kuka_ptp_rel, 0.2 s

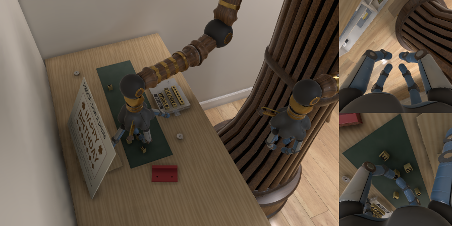R joints -29 19 12 77 -4 -96 93, 640 -36 842, 0 0 -100, 24 -97 0, 11, tips 0 -16 163, 144 0 159, 0 15 162, -143 0 160. L joints -5 -50 1 138 1 -87 94, 177 241 874, 0 0 -100, -1 -100 0, 34, tips 0 27 179, 27 0 179, 0 -27 178, -27 0 179. Torso joints 557. Base. Camera 826 638 1844, -27 -57 -78, -91 42 0

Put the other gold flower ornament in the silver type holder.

R: PTP_REL {A1 -0.02, A2 -0.01, A3 0.00, A4 0.10, A5 0.02, A6 -0.08, A7 0.01}
R: GRIP(0.0)
R: SET_thumb({thumb_x 0.0, thumb_y 3.1, thumb_z -1.9})
R: SET_index({index_x -3.9, index_y 0.0, index_z 2.8})
R: SET_middle({middle_x 0.1, middle_y -5.2, middle_z -3.5})
R: SET_ring({ring_x 4.0, ring_y 0.0, ring_z 3.0})
L: GRIP(34.5)
